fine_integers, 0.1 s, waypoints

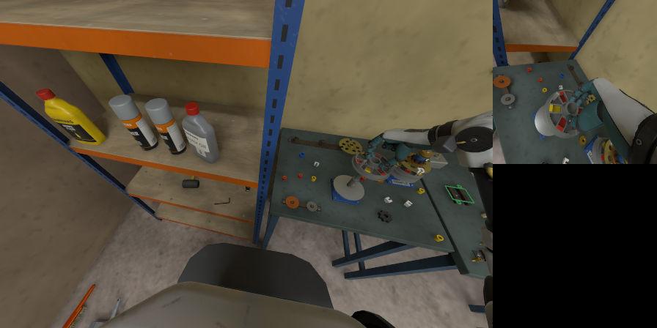R 457 -338 208, -5 6 -100, 85 53 -1, 25, tips 15 27 124, 24 68 126, 6 66 124, -10 43 56, -22 42 51. Base. Head 9 51. Camera 81 6 604, 60 10 -79, 15 -99 -1
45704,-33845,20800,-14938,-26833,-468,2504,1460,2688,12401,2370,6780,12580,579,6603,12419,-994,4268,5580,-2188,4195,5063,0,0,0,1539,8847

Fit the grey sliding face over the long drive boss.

45846,-33676,15962,-15010,-26760,-509,1115,1835,5628,11381,2113,4869,11973,523,5488,11994,-1005,4287,5568,-2102,4101,5134,-1,-9,0,1539,8847
